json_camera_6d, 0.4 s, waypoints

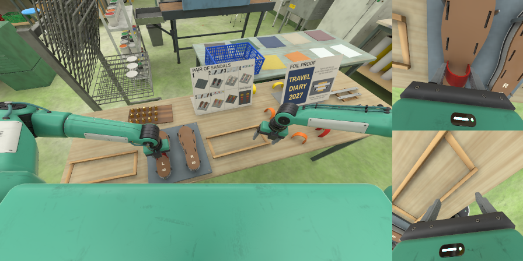R 358 49 691, 0 54 84, 96 25 -16, 87. L -182 132 688, 0 55 84, 97 -21 13, 54. Base. Head 0 57. Camera 1507, 0 -55 -84
{"right": {"position": [0.358, 0.049, 0.691], "rotation": [0.293, -0.802, 0.521, 0.956, 0.246, -0.159], "gripper": 0.087}, "left": {"position": [-0.182, 0.132, 0.688], "rotation": [-0.246, -0.812, 0.529, 0.969, -0.207, 0.133], "gripper": 0.054}, "base": [0.000, 0.000, 0.000], "head": [0.000, 0.991]}

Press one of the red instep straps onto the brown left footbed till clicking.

{"right": {"position": [0.358, 0.049, 0.692], "rotation": [0.293, -0.802, 0.521, 0.956, 0.245, -0.160], "gripper": 0.087}, "left": {"position": [-0.182, 0.139, 0.697], "rotation": [-0.247, -0.812, 0.529, 0.969, -0.210, 0.131], "gripper": 0.046}, "base": [0.000, 0.000, 0.000], "head": [-0.001, 0.991]}
